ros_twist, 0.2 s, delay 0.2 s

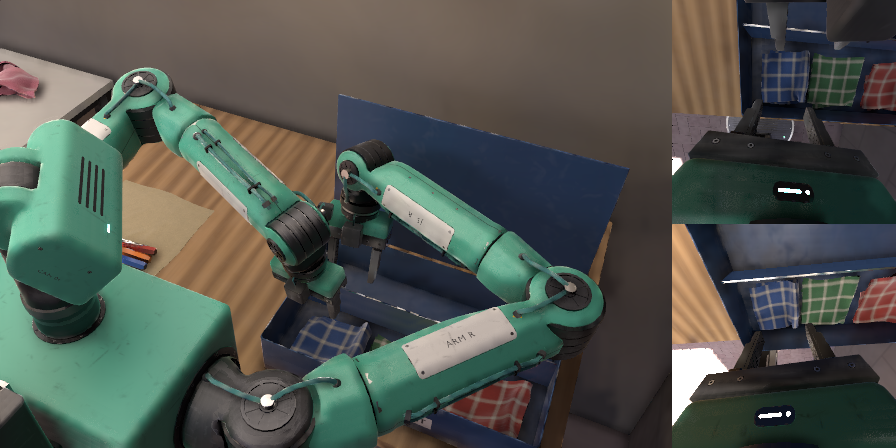R 474 -179 190, -21 -1 -98, 10 -99 -2, 62. L 379 -154 193, 22 -1 -97, -10 -100 -2, 61. Base. Camera -240 -475 1041, 66 30 -69, 42 -91 1

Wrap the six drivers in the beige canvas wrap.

right_twist: {linear: {x: -0.001, y: 0.008, z: 0.015}, angular: {x: 0.10, y: -0.12, z: 0.64}}
right_gripper: {position: 0.056}
left_twist: {linear: {x: 0.002, y: 0.178, z: 0.011}, angular: {x: 0.11, y: 0.10, z: -0.66}}
left_gripper: {position: 0.054}
cmd_vel: {linear: {x: 0.000, y: 0.000}, angular: {z: 0.00}}
